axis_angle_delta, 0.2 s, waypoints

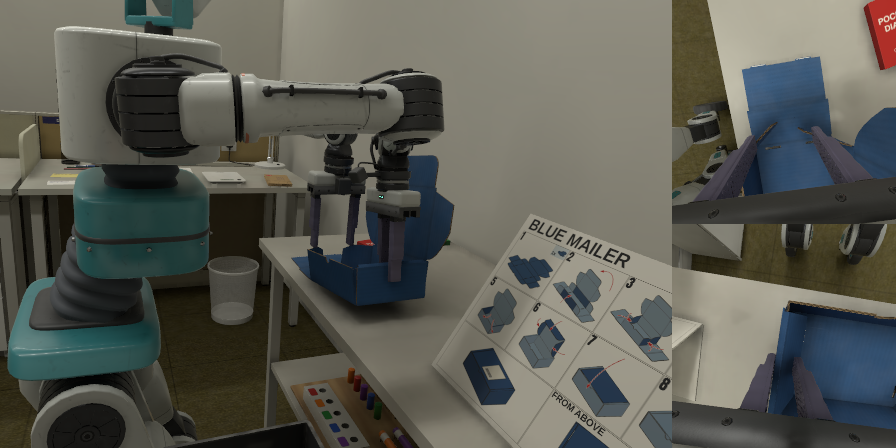R 492 -53 93, 0 -14 -99, -2 99 -14, 26. L 477 196 83, 0 0 -100, 100 0 0, 82. Base. Camera -11 -870 447, 41 87 -27, 91 -40 8

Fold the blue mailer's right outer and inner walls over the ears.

right position: 0.0 -0.2 -1.3; rotation: -0.70 -0.69 0.16 0.3; gripper: 2.6
left position: 0.0 0.0 0.0; rotation: 0.76 -0.53 -0.38 0.1
base: 0.0 0.0 0.0
